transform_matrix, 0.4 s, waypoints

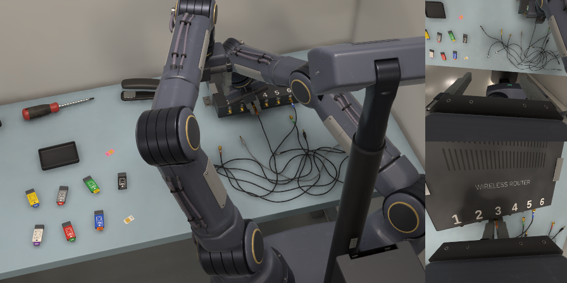R 604 -15 36, 0 -32 -95, 0 -95 32, 7. L 392 184 347, 0 0 -100, 0 -100 0, 110. Camera -687 410 1446, 64 -15 -75, -24 -97 -1
right matrix: 1.000 0.001 0.003 0.604 0.002 -0.946 -0.323 -0.015 0.002 0.323 -0.946 0.036; gripper: 0.007
left matrix: 1.000 0.001 -0.001 0.392 0.001 -1.000 -0.001 0.184 -0.001 0.001 -1.000 0.347; gripper: 0.110

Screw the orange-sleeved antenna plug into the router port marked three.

right matrix: 1.000 0.004 0.000 0.604 0.004 -1.000 0.000 -0.017 0.000 0.000 -1.000 0.035; gripper: 0.000
left matrix: 1.000 0.001 -0.001 0.392 0.001 -1.000 0.000 0.184 -0.001 0.000 -1.000 0.347
